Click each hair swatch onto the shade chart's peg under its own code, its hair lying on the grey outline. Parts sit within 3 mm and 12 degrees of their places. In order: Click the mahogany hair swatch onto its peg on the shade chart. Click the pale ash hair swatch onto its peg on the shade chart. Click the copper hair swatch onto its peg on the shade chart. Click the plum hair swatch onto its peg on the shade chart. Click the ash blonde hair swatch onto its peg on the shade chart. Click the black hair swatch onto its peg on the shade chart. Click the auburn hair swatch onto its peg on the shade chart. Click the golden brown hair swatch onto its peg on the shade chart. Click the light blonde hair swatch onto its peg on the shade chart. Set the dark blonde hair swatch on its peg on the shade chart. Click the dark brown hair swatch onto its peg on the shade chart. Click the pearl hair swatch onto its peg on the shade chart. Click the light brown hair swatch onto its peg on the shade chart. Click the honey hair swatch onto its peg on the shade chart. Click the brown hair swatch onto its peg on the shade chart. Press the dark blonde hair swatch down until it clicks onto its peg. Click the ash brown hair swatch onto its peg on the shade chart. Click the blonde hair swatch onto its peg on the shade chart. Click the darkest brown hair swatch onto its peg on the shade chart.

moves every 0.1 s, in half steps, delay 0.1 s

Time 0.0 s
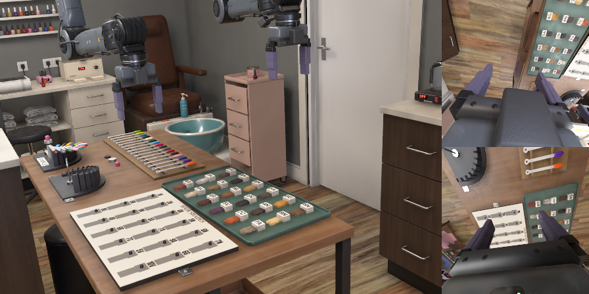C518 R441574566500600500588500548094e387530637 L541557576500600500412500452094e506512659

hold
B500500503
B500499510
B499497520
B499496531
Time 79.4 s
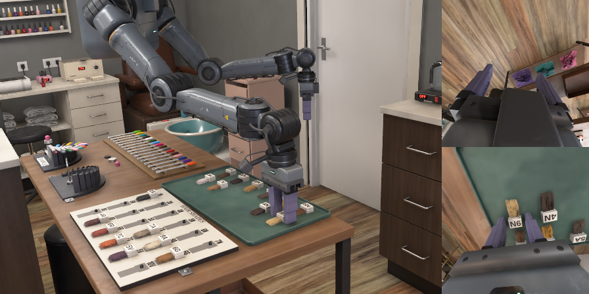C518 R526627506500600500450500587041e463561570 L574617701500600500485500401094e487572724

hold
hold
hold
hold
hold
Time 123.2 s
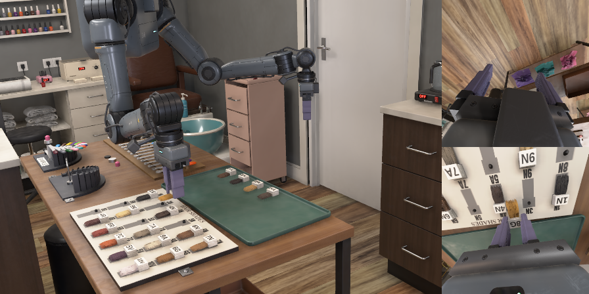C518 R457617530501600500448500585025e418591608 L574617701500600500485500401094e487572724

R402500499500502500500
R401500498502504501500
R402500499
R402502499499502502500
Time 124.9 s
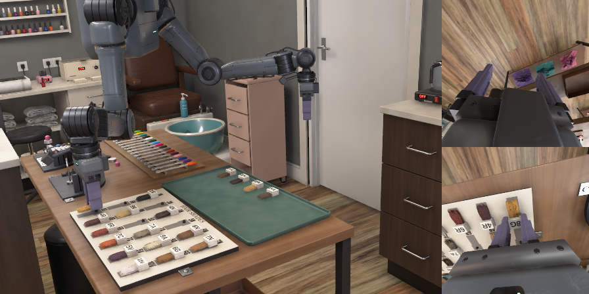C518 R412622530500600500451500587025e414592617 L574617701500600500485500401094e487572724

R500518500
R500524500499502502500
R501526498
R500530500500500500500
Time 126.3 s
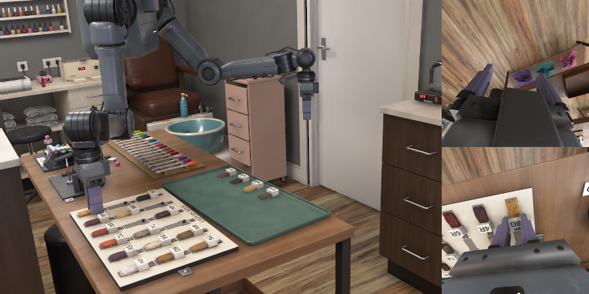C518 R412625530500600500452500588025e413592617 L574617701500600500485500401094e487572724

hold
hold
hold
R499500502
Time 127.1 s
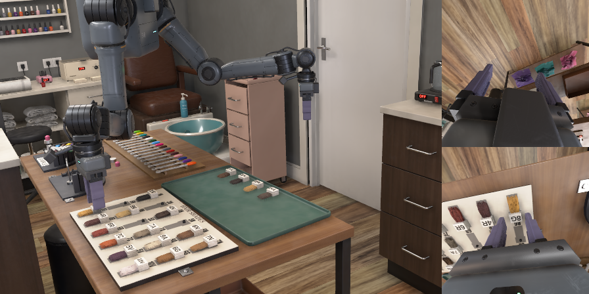C518 R415619531500600500451500587041e413592618 L574617701500600500485500401094e487572724

R571488550500498500500e491496538
R582496555e487496540
R585500555501498498500e489496537
R586500555501498498500e490496531
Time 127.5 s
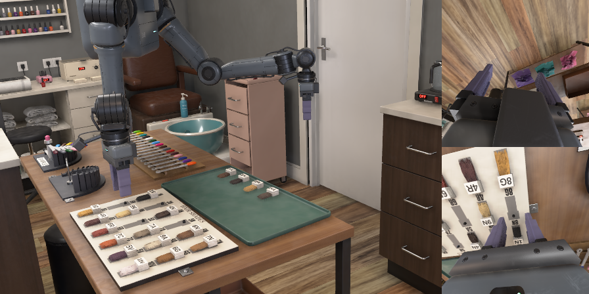C518 R433618543500600500450500587041e411591626 L574617701500600500485500401094e487572724

R586500555
R586500557501498498500
R584500556
R586502555500498500500
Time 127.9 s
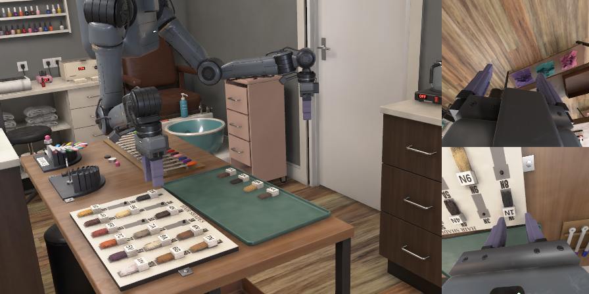C518 R452617556500600500449500586041e408590630 L574617701500600500485500401094e487572724

R586502555500496500500
R586500555
R586500555
R586500555501498498500
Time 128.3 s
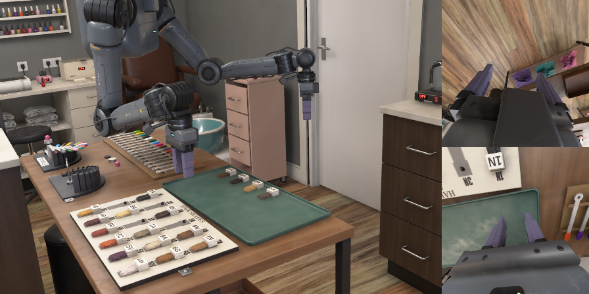C518 R471618568499600499447500585041e407590626 L574617701500600500485500401094e487572724

R586500555
R585500555503498499500
R580500550
R574502545500498500500
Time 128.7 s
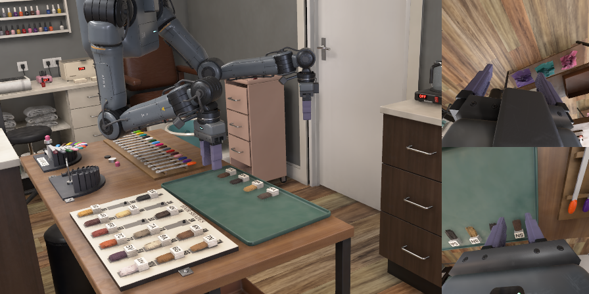C518 R489618580500600500446500584041e414591621 L574617701500600500485500401094e487572724

R554508535
R533514523
R514514511501498498500
R504508502
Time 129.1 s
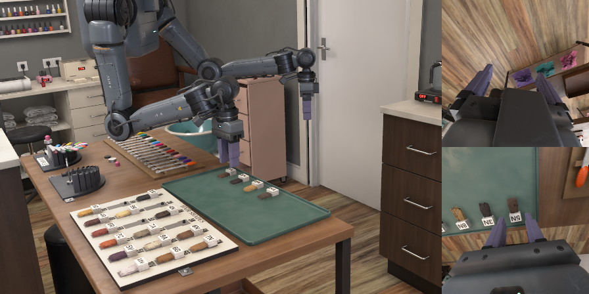C518 R498620586500600500445500584041e418592619 L574617701500600500485500401094e487572724

R501504498
hold
R500500500
hold
R498502499
R496508498500502500500
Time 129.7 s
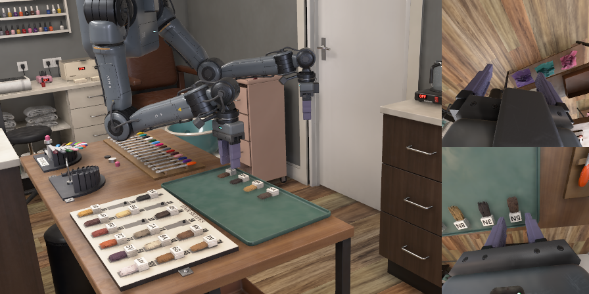C518 R498621586500600500445500583041e418592619 L574617701500600500485500401094e487572724

R494516495500504500500
R493522497500504500500
R496524498
R500518500
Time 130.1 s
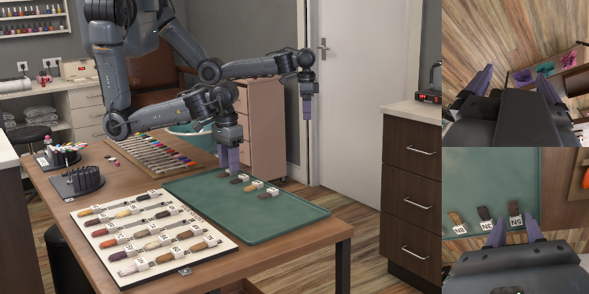C518 R497624585500600500447500585041e416592619 L574617701500600500485500401094e487572724

R502510501
R500506500
R500502500
hold
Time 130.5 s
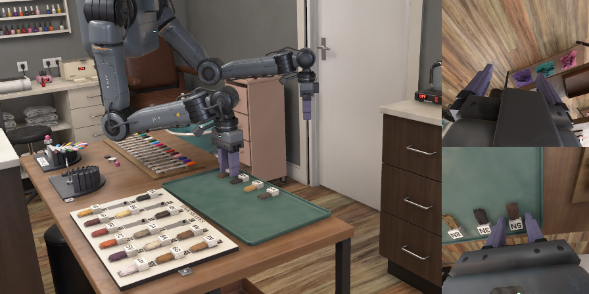C518 R497627585500600500447500585041e415592619 L574617701500600500485500401094e487572724

R500500500500500500460
R500500500
hold
hold
hold
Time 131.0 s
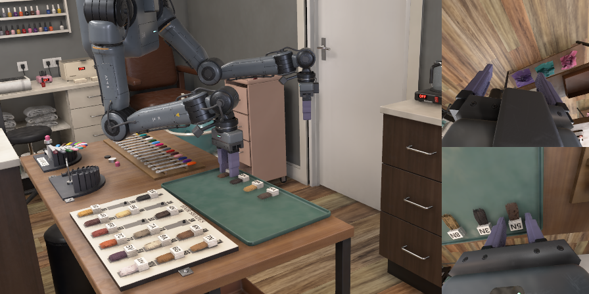C518 R497627585500600500447500585030e415592619 L574617701500600500485500401094e487572724

hold
hold
hold
R500496500
R501484498
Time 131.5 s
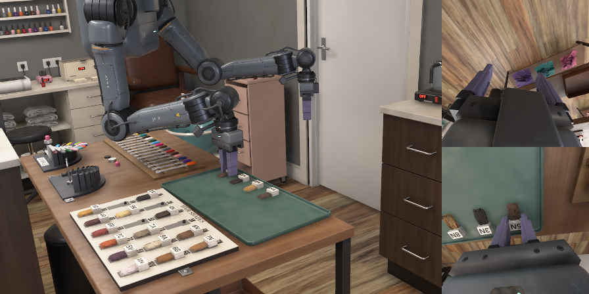C518 R497626585500600500447500585025e416592619 L574617701500600500485500401094e487572724

R499470493
R491462473
R481462448500502500500
R474476430
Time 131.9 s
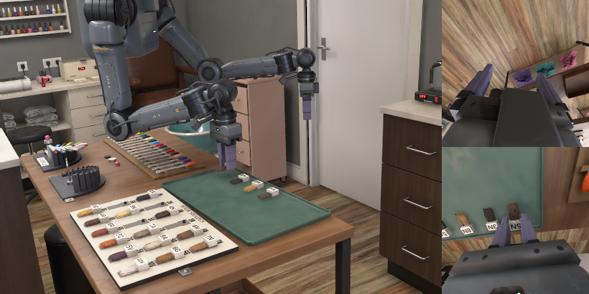C518 R495619579500600500447500585025e418591619 L574617701500600500485500401094e487572724

R470490416
R468498411499502502500
R469500409
R469500409
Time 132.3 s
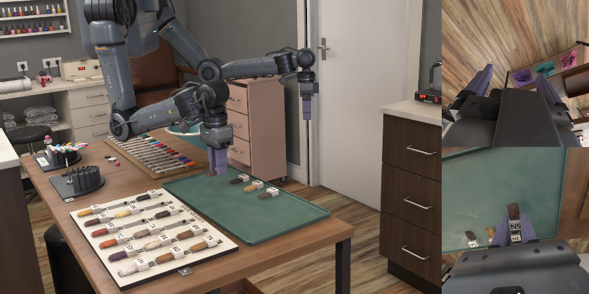C518 R488618560500600501448499586025e422591615 L574617701500600500485500401094e487572724

R468500411498502499500
R470500412
R470500412500502500500
R468498411
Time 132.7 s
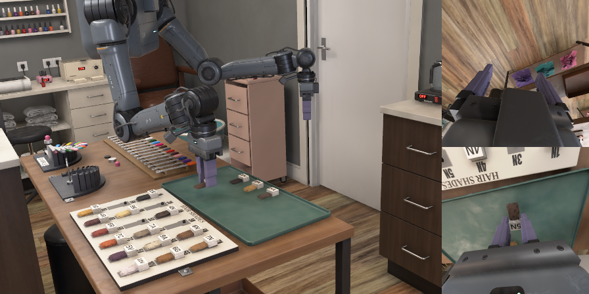C518 R481618540500600501449500586025e427590607 L574617701500600500485500401094e487572724

R468500411499502502500
R468500411
R470500412498502499500
R470500414498502499500
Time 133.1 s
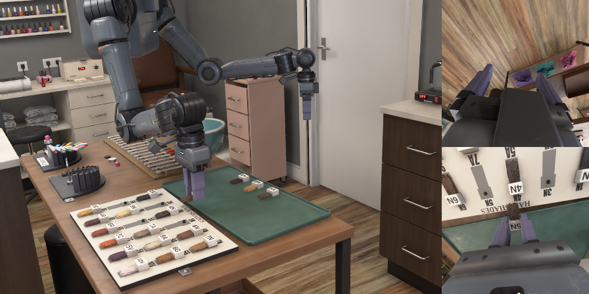C518 R474618520500600501451499587025e431588596 L574617701500600500485500401094e487572724

R471504422
R479510443
R488516465
R494516484500502500500
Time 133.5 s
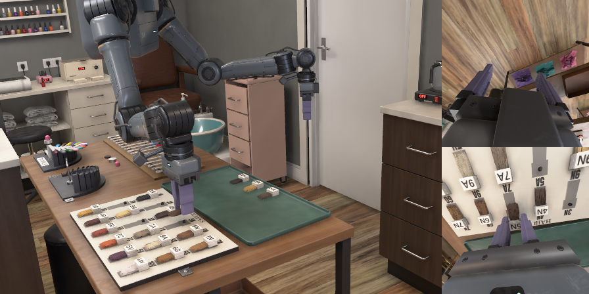C518 R469620507500600500451500587025e432585587 L574617701500600500485500401094e487572724

R498510495
hold
hold
hold
R500506500
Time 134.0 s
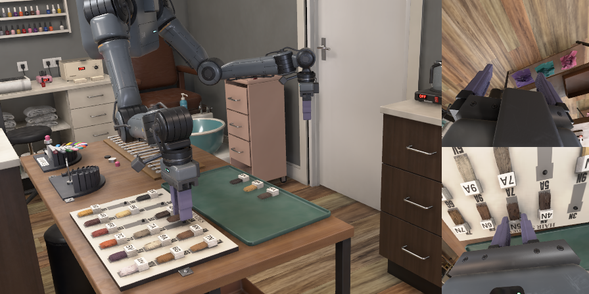C518 R469621506500600500452500587025e432585587 L574617701500600500485500401094e487572724

R500510500
R499514502
R500516500
R500524500
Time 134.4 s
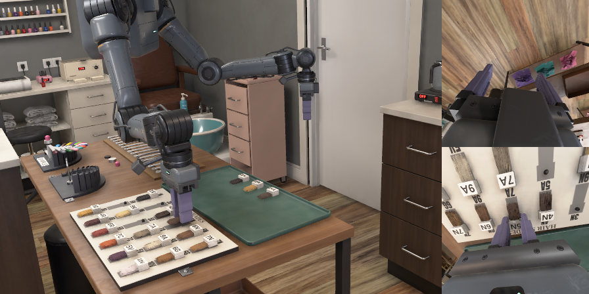C518 R469623506500600500452500587025e432585587 L574617701500600500485500401094e487572724

R499536502
R498540504
hold
R497526505
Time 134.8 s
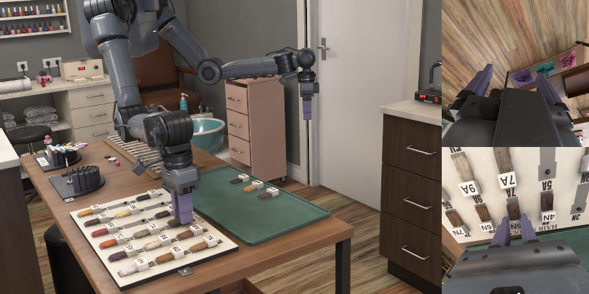C518 R469623506500600501452499588025e432585587 L574617701500600500485500401094e487572724

R497512505
R498508504
hold
R498508504
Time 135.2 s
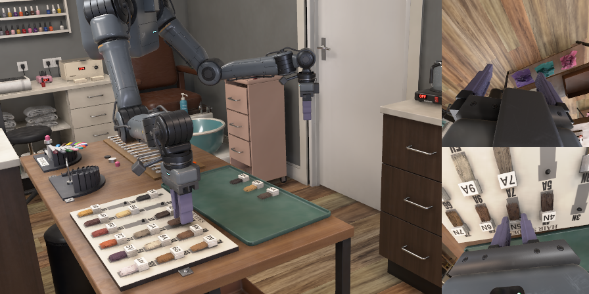C518 R469623506500600500452500588025e432585587 L574617701500600500485500401094e487572724

hold
R498506504
R498500504
R498492504
R499488502
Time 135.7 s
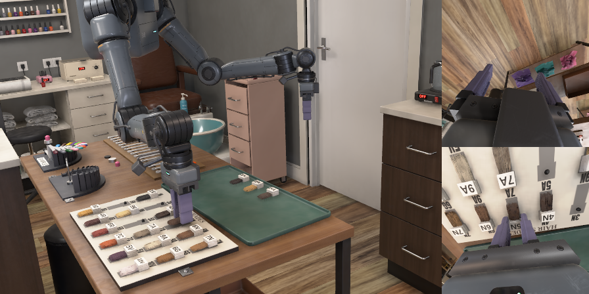C518 R468623506500600501452500588025e432585587 L574617701500600500485500401094e487572724

R501490498
hold
hold
hold
R500504500
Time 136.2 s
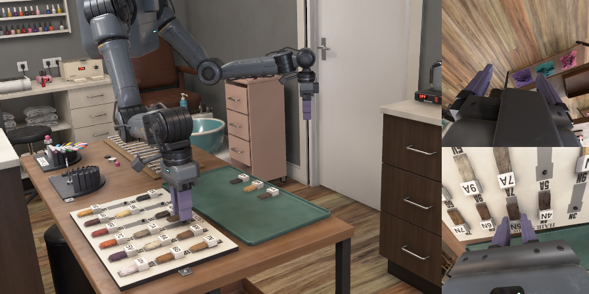C518 R469621506500600500452500587025e432585587 L574617701500600500485500401094e487572724

R500510500
R500514500
R500518500
R500524500
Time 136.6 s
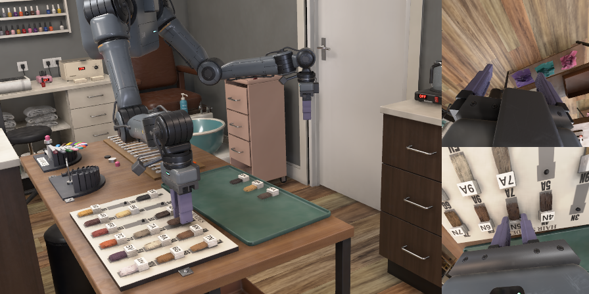C518 R469623506500600500452500587025e432585587 L574617701500600500485500401094e487572724

R499534502
R498540504
R497540505497500501500
R497526505
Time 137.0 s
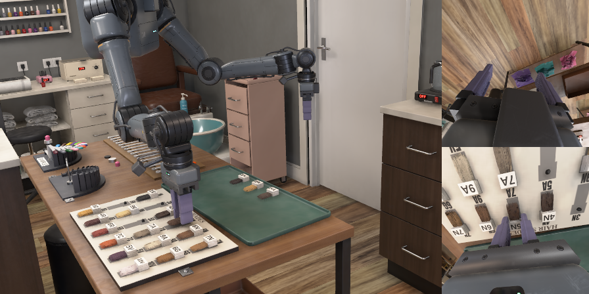C518 R469623506500600500452500588025e432585587 L574617700500600500485500401094e487572724

R497512505
R498508504
hold
R498508504
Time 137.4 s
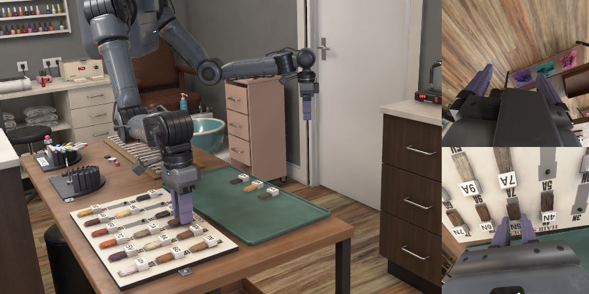C518 R469623506500600499452501588025e432585587 L574617701500600500485500401094e487572724

hold
R498506504
R495500502
R489492499
R492488498
R499490497
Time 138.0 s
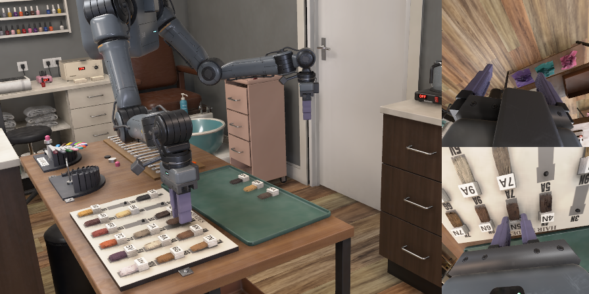C518 R467622506500600500452500587025e432585587 L574617701500600500485500401094e487572724

hold
R500500500
hold
hold
R500506500
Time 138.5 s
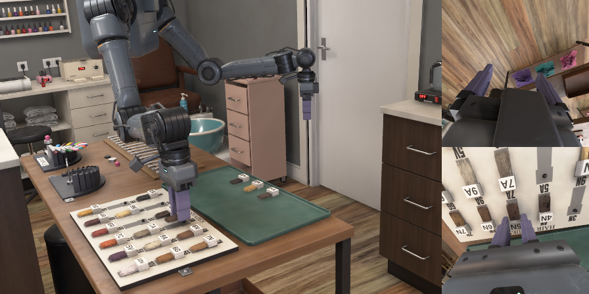C518 R467621506500600500452500587025e432585587 L574617701500600500485500401094e487572724

R500510500
R500514500
R500516500
R500522500
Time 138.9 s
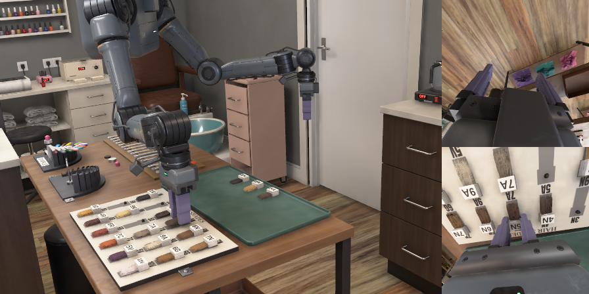C518 R467624506500600500452500587025e431585587 L574617701500600500485500401094e487572724

R500528500
R499530502
R499528502
R500514500
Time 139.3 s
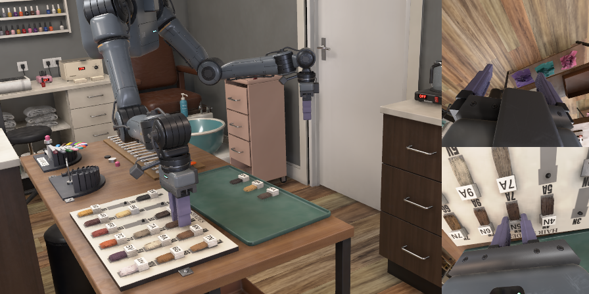C518 R467625506500600500451500587025e432585587 L574617701500600500485500401094e487572724

R500498500
R498496499
hold
hold
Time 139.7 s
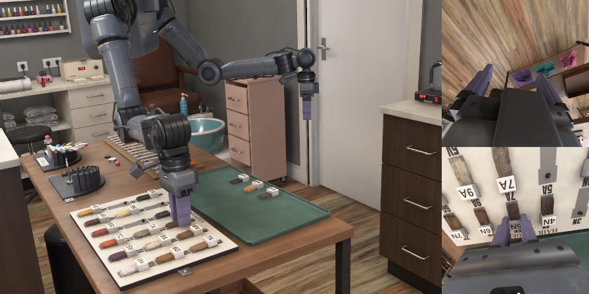C518 R467625506500600500451500587025e431585587 L574617701500600500485500401094e487572724

hold
R500496500500500500516
hold
hold
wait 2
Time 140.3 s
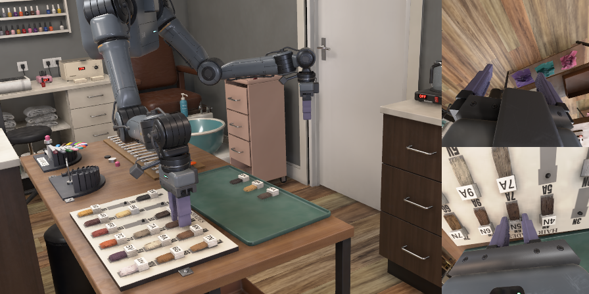C518 R467624506500600500451500587041e431585587 L574617701500600500485500401094e487572724

hold
R500498500
R501486498
R504472491
R519470469
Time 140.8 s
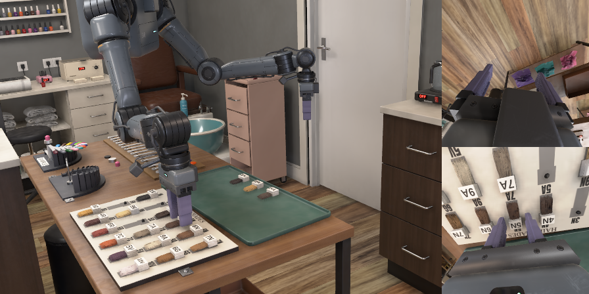C518 R468622505500600500451500587041e432584586 L574617701500600500485500401094e487572724

R533476445
R541484433
R545494431
R545500431
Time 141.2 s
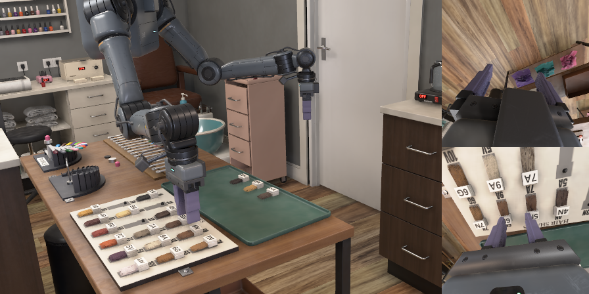C518 R475618493500600500452500587041e438576572 L574617701500600500485500401094e487572724

R541500433
R533500445
R524500460
R512504479
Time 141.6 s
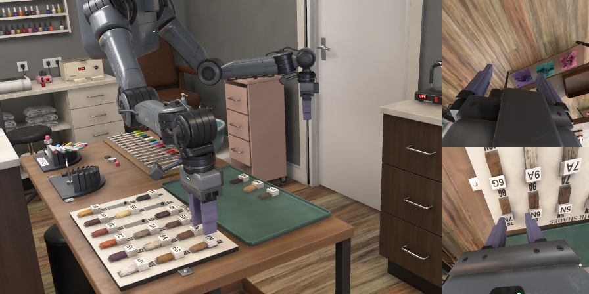C518 R483618480500600500452500587041e443565560 L574617701500600500485500401094e487572724

R505506494
hold
hold
hold
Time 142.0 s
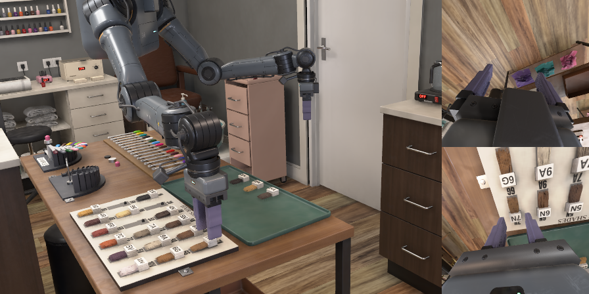C518 R484618478500600500452500587041e444564559 L574617701500600500485500401094e487572724

R500508500
R499516502
R499522502
R500526500
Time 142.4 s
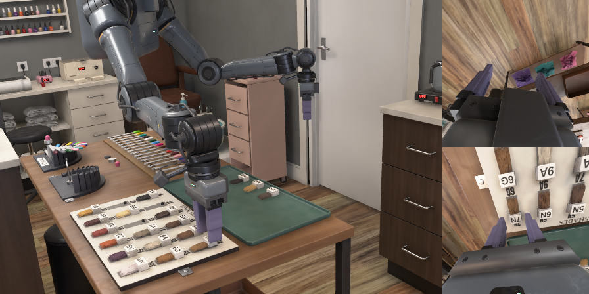C518 R484621478500600500451500587041e443564559 L574617701500600500485500401094e487572724

R500518500
R500510500
R500506500
hold
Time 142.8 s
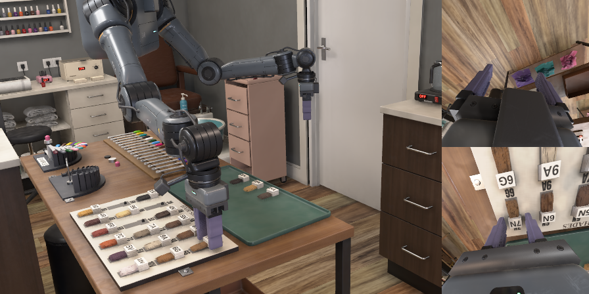C518 R484624478500600500451500587041e443564559 L574617701500600500485500401094e487572724

hold
R500500500500500500460
R500500500
hold
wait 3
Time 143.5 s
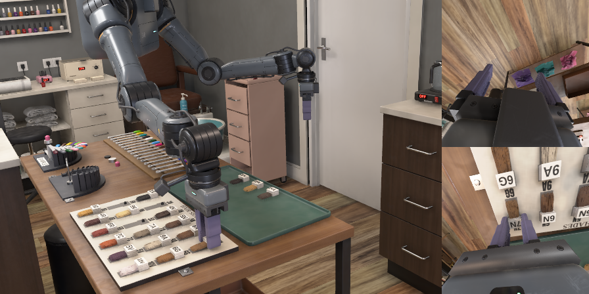C518 R484624478500600500451500587025e443564559 L574617701500600500485500401094e487572724

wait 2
R500504500
R500510500
R500518500
R499526502
R499530502
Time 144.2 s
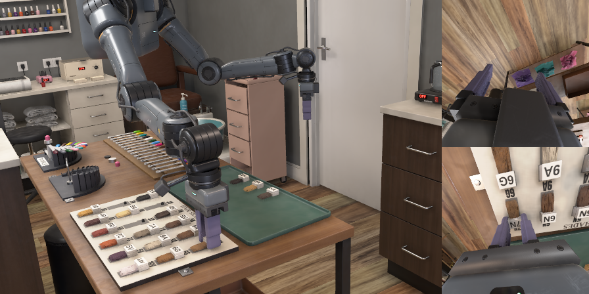C518 R484625478500600500452500587025e443563559 L574617701500600500485500401094e487572724

R499532502
R500532500
R500532500
R500522500
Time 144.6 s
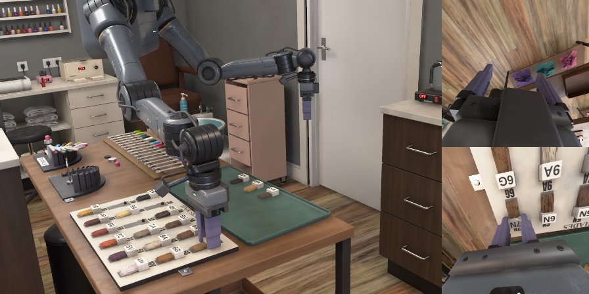C518 R484625478500600501451499587025e443563558 L574617701500600500485500401094e487572724

R500504500
R500496500
hold
R500494500
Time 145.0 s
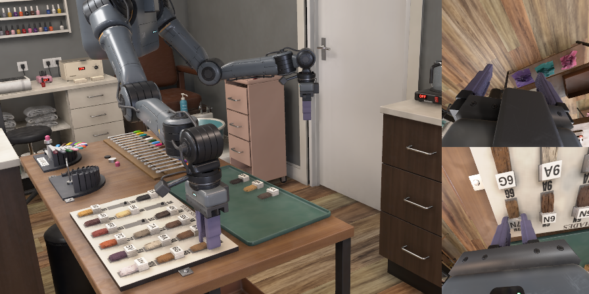C518 R484625478500600500451499587025e443563558 L574617701500600500485500401094e487572724

hold
hold
R500494500498500499516
hold
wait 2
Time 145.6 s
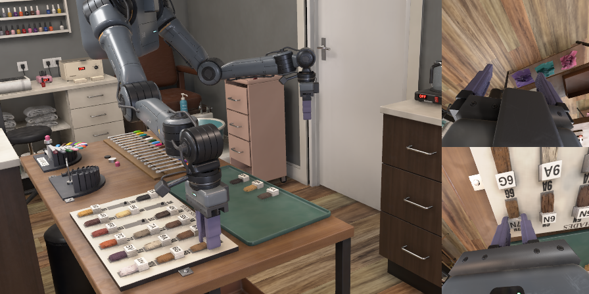C518 R484625478500600500451500587030e443563559 L574617701500600500485500401094e487572724

R500500500
hold
R502492501
R501478503
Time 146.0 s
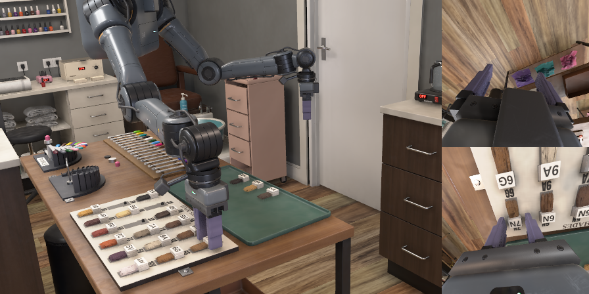C518 R484624478500600500451500587041e443564559 L574617701500600500485500401094e487572724

R511472519
R526472542
R540482564502498501500
R546494578
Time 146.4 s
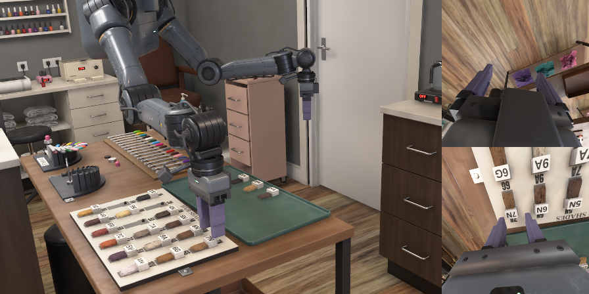C518 R488618485500600500451501587041e445569565 L574617701500600500485500401094e487572724

R549500582500498500500
R550500584500496500500
R551500583
R549502582
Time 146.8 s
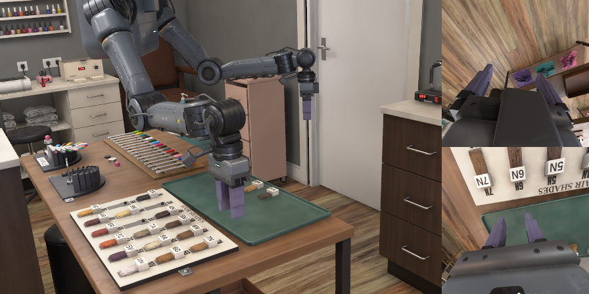C518 R499617503500600499449500586041e447576577 L574617701500600500485500401094e487572724

R549502582500498500500
R550500584
R551500583502498501500
R549500582
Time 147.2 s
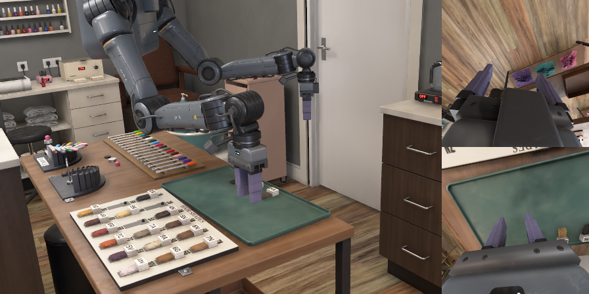C518 R510618522500600499448501586041e448579586 L574617701500600500485500401094e487572724

R548500579501498498500
R546504576501496498500
R538508563
R527510544
